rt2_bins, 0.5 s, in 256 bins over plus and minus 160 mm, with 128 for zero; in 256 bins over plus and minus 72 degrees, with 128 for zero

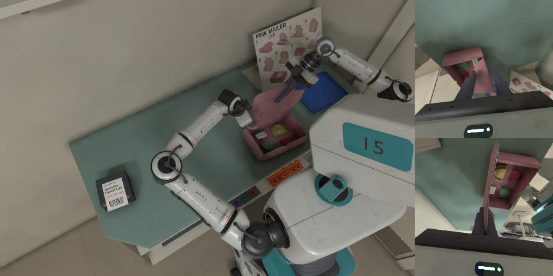R 507 -130 1046, -3 57 -82, -100 -4 1, 2. L 486 4 1002, 14 -50 -86, 99 3 14, 46. Base. Camera -43 424 1902, 48 -21 -85, -40 -92 0

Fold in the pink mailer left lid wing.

0 128 128 128 128 128 128 255 137 110 122 120 138 127 163 128 128 128
